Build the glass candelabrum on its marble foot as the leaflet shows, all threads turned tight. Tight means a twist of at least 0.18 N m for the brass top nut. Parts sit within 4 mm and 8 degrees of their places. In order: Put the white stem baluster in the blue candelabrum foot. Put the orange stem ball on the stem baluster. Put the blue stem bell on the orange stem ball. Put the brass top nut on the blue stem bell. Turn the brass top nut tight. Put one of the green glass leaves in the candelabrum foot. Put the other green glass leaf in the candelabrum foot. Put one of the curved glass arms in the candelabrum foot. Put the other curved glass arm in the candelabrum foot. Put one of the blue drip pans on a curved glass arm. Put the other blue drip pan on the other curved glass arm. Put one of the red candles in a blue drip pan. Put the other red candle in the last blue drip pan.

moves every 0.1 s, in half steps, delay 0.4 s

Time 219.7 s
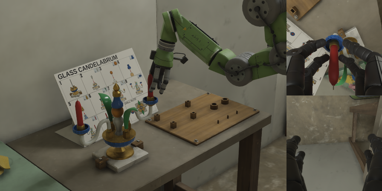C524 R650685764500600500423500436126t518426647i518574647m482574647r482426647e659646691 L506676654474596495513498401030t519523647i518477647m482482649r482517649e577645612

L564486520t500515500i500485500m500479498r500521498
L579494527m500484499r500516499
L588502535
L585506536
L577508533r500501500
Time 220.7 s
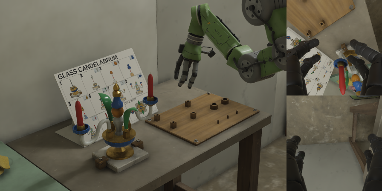C524 R651685764500600500423500436126t518426647i518574647m482574647r482426647e659646691 L534675665473596495513498401058t519537647i518463647m482462647r482538647e587641606

hold
hold
hold
hold
hold
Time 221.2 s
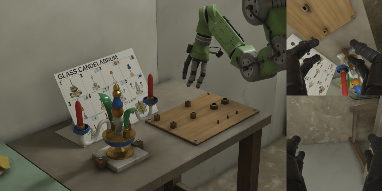C524 R651685764500600500423500436126t518426647i518574647m482574647r482426647e659646691 L540676669474596495513498401059t519537647i518463647m482462647r482538647e588640605

hold
hold
hold
hold
hold
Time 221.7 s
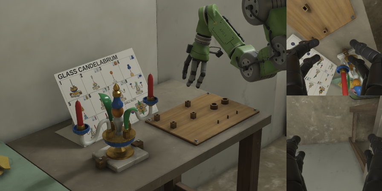C524 R651685764500600500423500436126t518426647i518574647m482574647r482426647e659646691 L540676669474596495513498401059t519537647i518463647m482462647r482538647e588640606

hold
hold
hold
hold
hold
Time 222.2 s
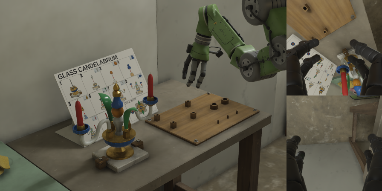C524 R651685764500600500423500436126t518426647i518574647m482574647r482426647e659646691 L540676669474596495513498401059t519537647i518463647m482462647r482538647e588640606

done
